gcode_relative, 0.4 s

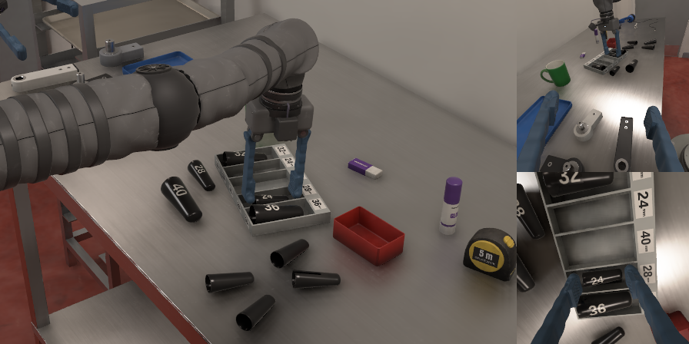R 675 -49 885, -7 2 -100, 97 -24 -7, 64. L 479 427 1036, 45 -81 -37, -89 -36 -29, 124. Camera 38 -1047 1668, 44 72 -53, 85 -52 1

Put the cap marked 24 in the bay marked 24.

T1 G91 G1 X-0.1 Y0.1 Z-8.1
